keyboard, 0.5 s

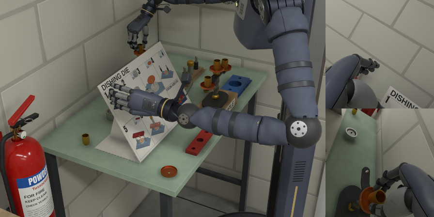R -113 815 1885, 0 100 1, -77 0 -64, 23, tips 16 27 126, 23 65 126, 6 65 125, -10 40 66, -22 39 59. L -108 686 1262, -42 18 89, 88 32 35, 96, tips 15 12 123, 21 -106 124, 4 -106 125, -13 -107 122, -28 -104 102. Base. Camera 989, -1 51 86, 100 2 0

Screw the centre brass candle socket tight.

R> e35 x18 thumb 1 10 -3 index 0 -3 -2 middle 0 -2 -1 ring 0 1 -3 little 1 0 -2
